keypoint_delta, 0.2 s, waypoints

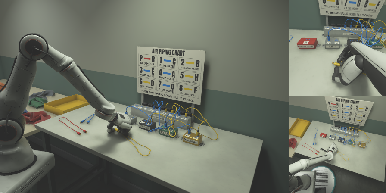R -164 593 1177, -28 87 41, 81 -1 58, 10, tips 24 44 155, 25 89 157, 9 62 106, -14 57 94, -31 55 85. Base. Camera 596, 0 30 95, 100 -1 0

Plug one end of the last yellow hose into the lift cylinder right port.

R502503498503499503495499498t500500500i500500500m500500500r500500500l500500500 B500500500
